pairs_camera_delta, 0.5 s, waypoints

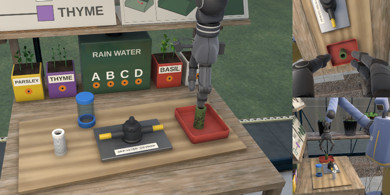R 150 -15 975, -4 84 53, 0 -54 84, 59, tips 0 -42 176, 15 40 178, -15 40 178. Camera 648, 3 -84 -54

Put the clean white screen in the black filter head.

position x=-186 y=+7 z=-59 rotation rx=-0.1 ry=+0.2 rz=-0.3 grip=+1 thumb thumb_x=+0 thumb_y=+0 thumb_z=+0 index index_x=+0 index_y=+0 index_z=+0 middle middle_x=+0 middle_y=+0 middle_z=+0
